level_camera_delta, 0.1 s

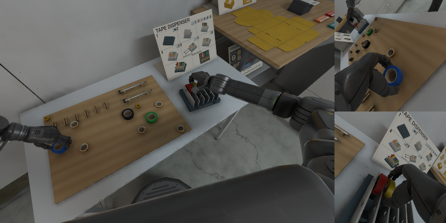R 151 606 561, -9 96 25, -34 -27 90, 58, tips 15 10 124, 23 83 125, 6 83 125, -10 43 56, -22 42 51. L -479 637 232, 0 100 0, -98 0 -22, 56, tips 16 -11 124, 24 -81 125, 6 -81 125, -9 -40 58, -21 -40 53. Base. Head -13 56. Camera 679, 0 84 55, 100 0 0

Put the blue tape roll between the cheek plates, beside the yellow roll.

R500501500500500500503t500498500i500502500m500502500r500499500l501499501 L526470510501499496485t501483498i499510499m500508498r500499499l500499499 B500500500 E500500
